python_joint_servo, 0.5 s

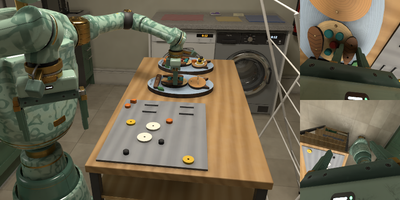R joints 128 52 -103 99 -112 121 -135, 481 -283 267, 1 0 -100, -65 -76 0, 110. L joints 94 88 -96 100 117 -95 63, 397 522 57, 0 0 -100, 38 -92 0, 36. Torso joints 306. Base. Camera 912 -630 594, -44 77 -45, 87 49 -2
right.servo_j([2.235, 0.904, -1.791, 1.721, -1.959, 2.114, -2.360])
right.gripper.move(0.110)
left.servo_j([1.644, 1.534, -1.681, 1.741, 2.036, -1.661, 1.103])
left.gripper.move(0.036)
torso.move(0.306)
base.move(0.000, 0.000, 0.000)

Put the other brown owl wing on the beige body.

right.servo_j([2.235, 0.903, -1.791, 1.719, -1.959, 2.113, -2.360])
left.servo_j([1.623, 1.527, -1.690, 1.733, 2.014, -1.621, 1.086])
left.gripper.move(0.027)
